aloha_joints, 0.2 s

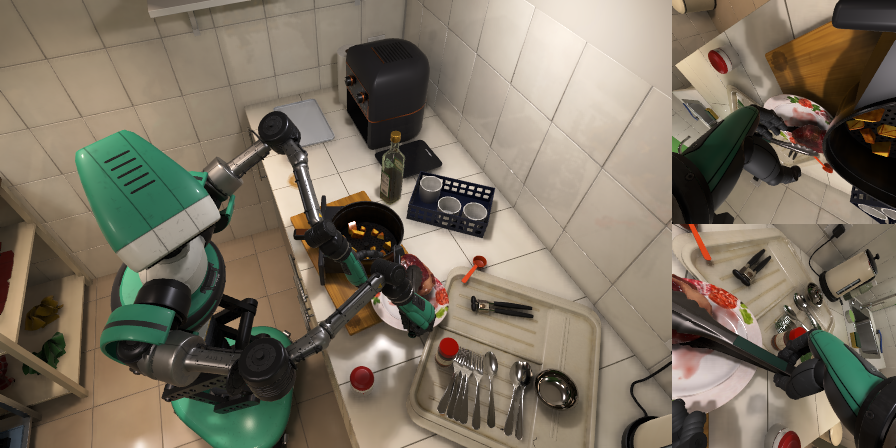R joints 109 16 -98 66 73 -82 58, 641 -79 115, -16 -13 -98, 97 -18 -13, 7, tips 15 34 123, 24 58 125, 6 55 124, -10 43 56, -22 42 51. L joints 129 33 -115 112 71 -59 -38, 556 71 150, 81 39 -43, 0 74 68, 62, tips 15 -8 124, 21 -85 126, 4 -85 125, -12 -86 122, -27 -88 109. Torso joints 242. Base. Camera 509 -565 1123, -6 63 -77, 100 6 -4
[2.255, 0.571, -2.006, 1.960, 1.235, -1.021, -0.670, 0.64, 0.015, -0.008, 0.124, 0.021, -0.085, 0.126, 0.004, -0.085, 0.125, -0.012, -0.086, 0.122, -0.027, -0.088, 0.109, 1.902, 0.286, -1.714, 1.150, 1.270, -1.435, 1.008, 0.07, 0.015, 0.034, 0.123, 0.024, 0.058, 0.125, 0.006, 0.055, 0.124, -0.010, 0.043, 0.056, -0.022, 0.042, 0.051, 0.242, 0.000, 0.000, 0.000]

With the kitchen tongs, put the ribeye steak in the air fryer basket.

[2.260, 0.567, -2.022, 2.003, 1.186, -1.000, -0.762, 0.64, 0.015, -0.008, 0.124, 0.021, -0.085, 0.126, 0.004, -0.085, 0.125, -0.012, -0.086, 0.122, -0.027, -0.088, 0.109, 1.902, 0.285, -1.713, 1.150, 1.271, -1.435, 1.006, 0.00, 0.018, 0.054, 0.115, 0.021, 0.043, 0.118, 0.006, 0.051, 0.121, -0.010, 0.043, 0.055, -0.022, 0.042, 0.051, 0.243, 0.000, 0.000, 0.000]
